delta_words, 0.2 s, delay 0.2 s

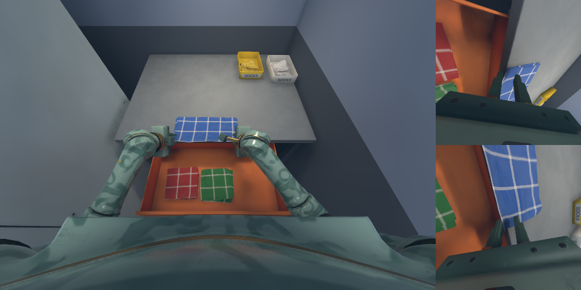R 77 536 339, -16 78 60, 0 -61 79, 24. L -193 535 339, 17 78 60, -1 -61 79, 24. Base. Head 0 60. Camera 1357, 0 87 50, 100 0 0

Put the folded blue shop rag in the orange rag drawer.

R right 2 up 3 near 5 open 5 L left 1 up 3 near 4 tipaway 0 open 5 B500500500 E499500
